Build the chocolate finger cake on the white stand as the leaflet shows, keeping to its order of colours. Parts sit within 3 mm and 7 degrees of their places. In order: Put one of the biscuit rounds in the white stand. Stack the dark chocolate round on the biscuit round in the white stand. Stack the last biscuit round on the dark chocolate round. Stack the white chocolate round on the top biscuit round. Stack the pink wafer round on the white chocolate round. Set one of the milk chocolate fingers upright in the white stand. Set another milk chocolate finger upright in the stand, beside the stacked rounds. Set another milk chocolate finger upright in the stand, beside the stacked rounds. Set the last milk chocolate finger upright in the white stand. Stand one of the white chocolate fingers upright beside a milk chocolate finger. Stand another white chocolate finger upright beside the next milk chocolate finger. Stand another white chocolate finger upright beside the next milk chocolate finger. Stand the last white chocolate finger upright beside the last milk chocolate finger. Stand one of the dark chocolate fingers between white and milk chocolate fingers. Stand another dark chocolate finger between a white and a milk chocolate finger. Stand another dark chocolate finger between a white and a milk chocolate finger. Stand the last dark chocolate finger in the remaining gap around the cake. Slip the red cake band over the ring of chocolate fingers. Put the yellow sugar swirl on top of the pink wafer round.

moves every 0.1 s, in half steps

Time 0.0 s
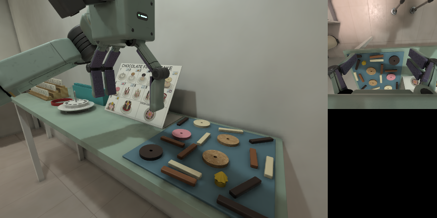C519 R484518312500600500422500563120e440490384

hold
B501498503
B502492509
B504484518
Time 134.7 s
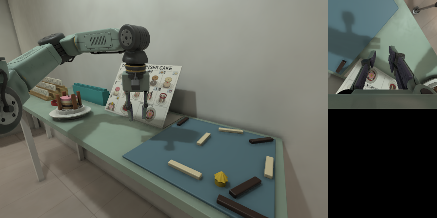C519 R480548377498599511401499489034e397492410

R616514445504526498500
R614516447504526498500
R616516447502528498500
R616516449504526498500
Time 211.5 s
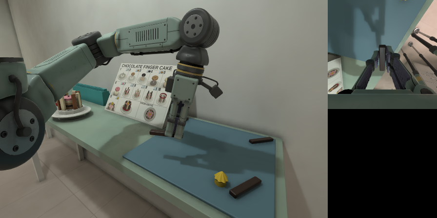C519 R508546344483598505474500403018e441494386

R411502597494478466500
R411502593492478450500
R413500591492480440500
R411502593496478434500
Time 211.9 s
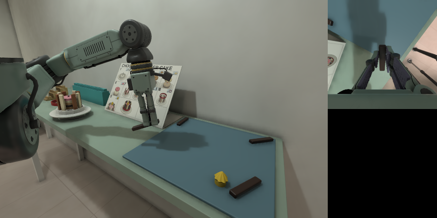C519 R488546366522598498491500400018e397513384

R407504593498478432500
R407504593500476432500
R411504591504478434500
R411508591506478432500
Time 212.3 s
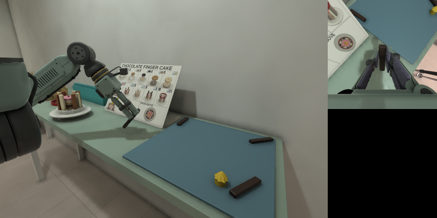C519 R469547385566575505507500400018e365552358

R411510591510476432500
R413514591512476434500
R421520585514478438500
R432532572512482446500
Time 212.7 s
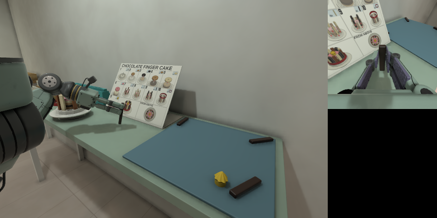C519 R453550402589540520522500402018e371588331

R450540554510486460500
R474532530506492478500
R490520514
R498508504500500498500
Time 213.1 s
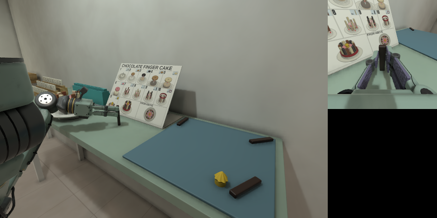C519 R446556410594520528528500404018e382600323

R500504500500500500500
R502504500
hold
R502504500498500502516
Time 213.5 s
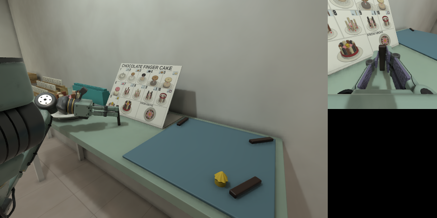C519 R446556410594520528529500404018e383600322

hold
hold
hold
hold
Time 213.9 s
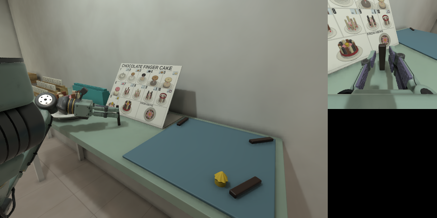C519 R446556410594521528529500404034e382600322

R502500500500502504500
R502498500498502508500
R502496500494500520500
R502492500488500534500
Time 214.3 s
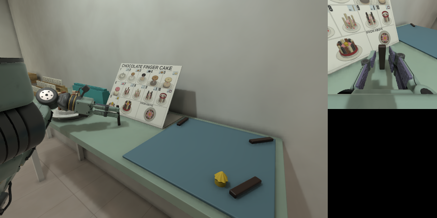C519 R446556410591531527528500404034e379597325

R502490500484498550500
R504488502480494562500
R506488500476482566500e431354584
R508490500472468566500e453346588
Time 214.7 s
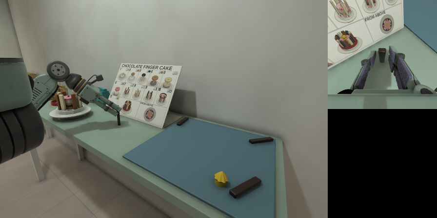C519 R447554410567570525536499407034e362572339

R510490500466448564500
R512490500460430560500
R510494502454422552500
R510494506450416546500
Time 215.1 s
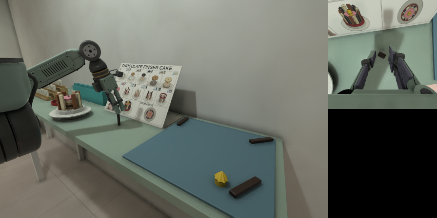C519 R449552410519596520577498436034e363537360

R508494506452416532500e558362566
R504496504462418520500e540354524
R500496502476416508500e520374494
R500498502490418502500
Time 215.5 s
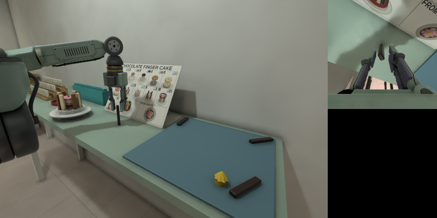C519 R450551411500600501600500491034e373508368

R500500500496430498500
R500500500500442498500
R500500500500462500500
R500500500500478500500
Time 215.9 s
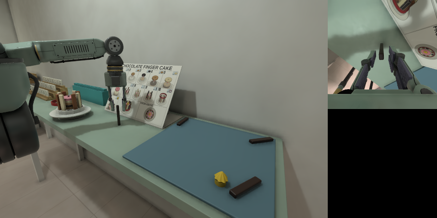C519 R450551411500600500596500527034e373503366

hold
hold
hold
R498498500
R496496502500498500476
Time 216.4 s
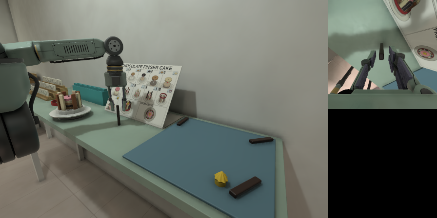C519 R450551411500600500596500529034e373503366

R496496502
R498498500
hold
hold
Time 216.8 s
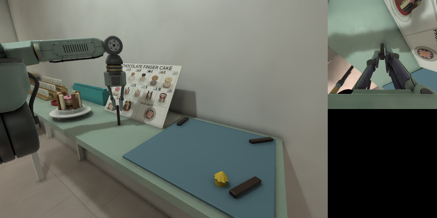C519 R450551411500600500595500530012e373503366

hold
R498498500500500500497
R492488504
R482472512500500500497
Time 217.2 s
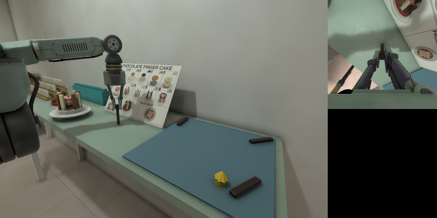C519 R449549412500600500595500530012e373502366

R456444528500496500500
R430424546500494500500
R408432559500494500500
R398456565500492500500
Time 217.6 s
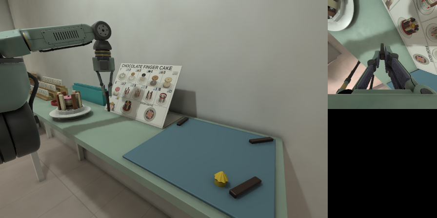C519 R434536422501600500594500533012e371498362

R394480569500492500500
R392494569502492502500
R394502569502492502500
R396504567502492502500
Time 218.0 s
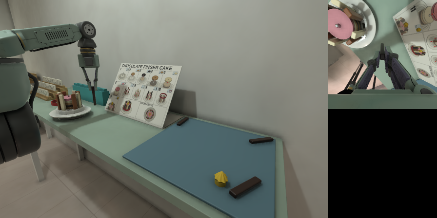C519 R414534434501600500592499539012e369499361

R402504559500494502500
R410504549500494502500
R438502530502496502500
R466502514
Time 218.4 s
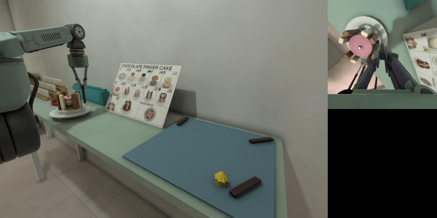C519 R397535444501600499591500542012e370500362

R488502504
hold
hold
R500500500
R498500500
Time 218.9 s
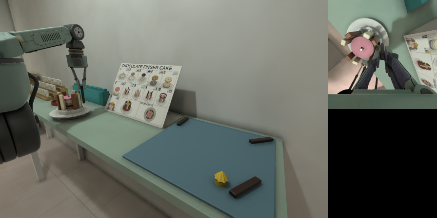C519 R395535445500600500591500542012e370500362

R492500498
R488502496500498500500
R484510494
R484522494
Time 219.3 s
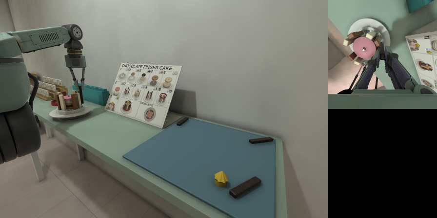C519 R393536444500600500590500543012e369500361

R488534496
R498538498
R500532500
R500520500
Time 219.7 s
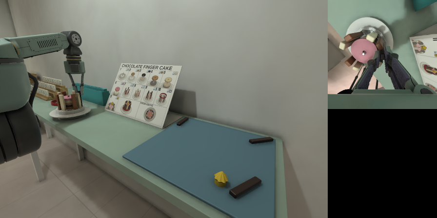C519 R392542444500600500590500543012e367504360

hold
hold
R500502500500500500510
hold
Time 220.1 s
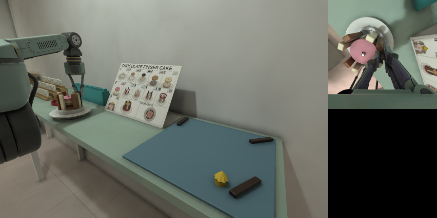C519 R392543444500600500590500543012e366504360

hold
hold
R500498500
R500486500
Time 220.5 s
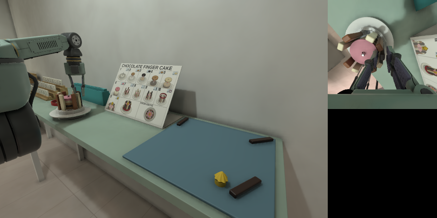C519 R392543444500600500590500543022e366504360

R502472500
R506456498500504500500
R512450494500510500512
R536468484498528500500
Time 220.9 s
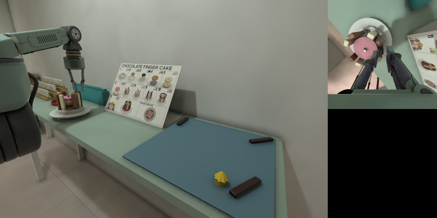C519 R393536443500600500592500540022e368500360

R564494472498548500500
R592510459496566500500e500490496
R606514451496578498500e504492502
R614516447496584498500
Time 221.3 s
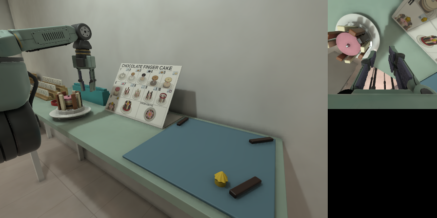C519 R410536435499600498600500497034e368498360

R616518447496586500500
R618516447496588502500e524500526
R618518447496588502500e532484526
R616518447496586500500e538488532
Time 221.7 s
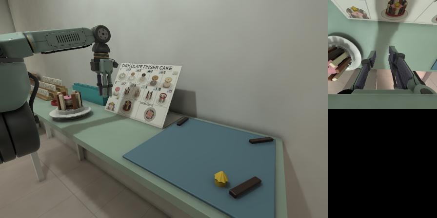C519 R434539424496600497580501440034e373498364

R620518445496588502500
R616516447496586502500
R618516445496588502500
R616516447498586502500
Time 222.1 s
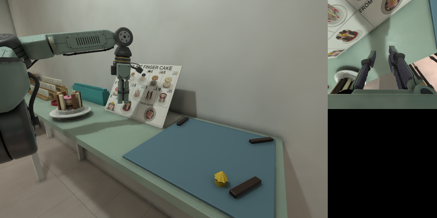C519 R458543412493600498528500404034e384499373

R614516447500584502500
R616518445500584502500
R616518445500584502500
R614516447500586502500
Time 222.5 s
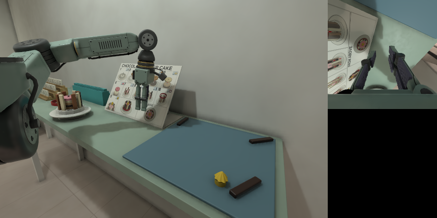C519 R482547401490599504466500406034e400501383

R612516447500586502500
R616518445502586502500
R616518447504584502500
R618516451504586502500
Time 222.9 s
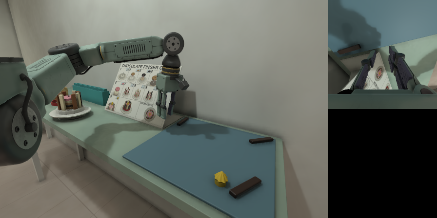C519 R503550391492599510422500437034e422503389

R616514459502586500500
R620516463502588498500
R622518469504586498500
R622516473504584498500
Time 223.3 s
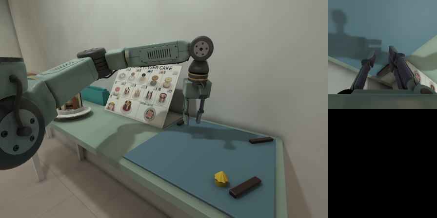C519 R527553382499599514400500494034e443506390

R624516477504586498500
R622518479504586496500
R620518479504586496500
R624516479504588496500
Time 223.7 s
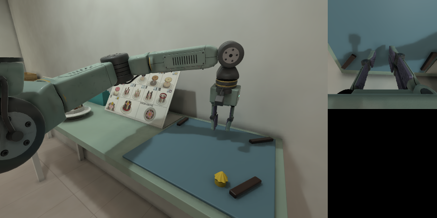C519 R556557376510599514420499560034e463510386

R622516479504584494500
R612516481502578494500
R598514485502570494500
R568510492502548496500
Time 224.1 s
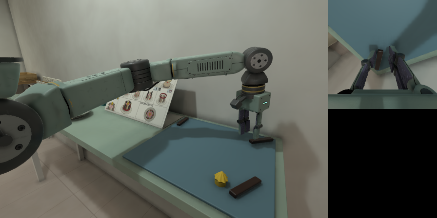C519 R579560371518598507465500594034e480514378

R538506498500526496500
R514502502500510498500
hold
hold
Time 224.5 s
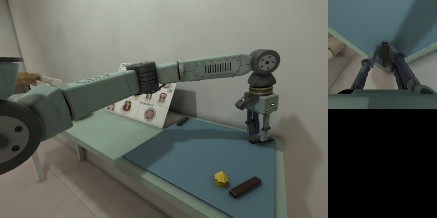C519 R584561370520598505477500597034e483515376

R502502508500500498500
R504506512
R504518514
R502526510
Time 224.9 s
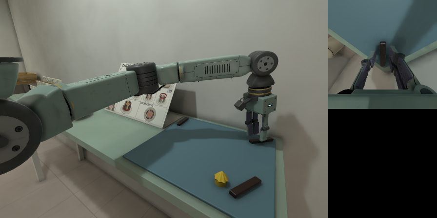C519 R585563372520598505477500597034e483516376

R500526506
R500516502
R500506500500502500500
hold
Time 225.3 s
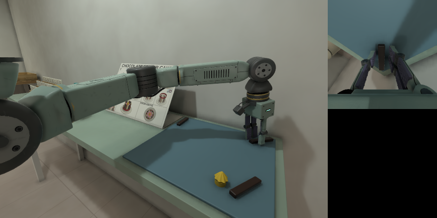C519 R585566373520598505478500598034e483518377

R500502500500500500500
R500502500500500500481
hold
hold
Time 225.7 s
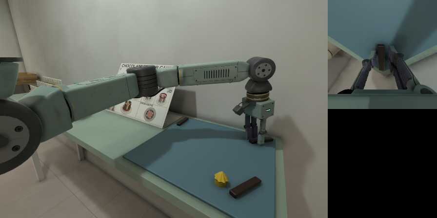C519 R585567373520598505478500598027e483518377

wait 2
R500500500
hold
R500500498500500500496
hold
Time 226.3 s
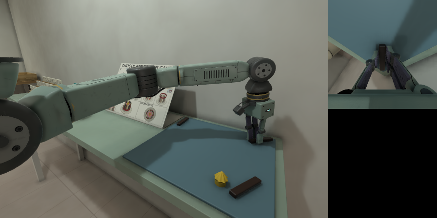C519 R585567373520598505478500598018e483518377

R500500500
hold
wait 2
R494490500500494500500
R484474500500486500500e488492506
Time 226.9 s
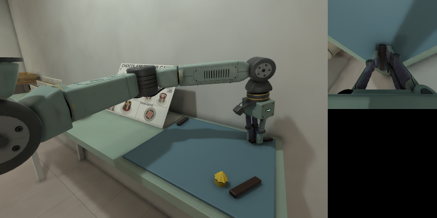C519 R585566373520598505477500597018e483517377

R458444498500466500500
R434422496500446500500
R412418495500430500500
R404434493498422502500
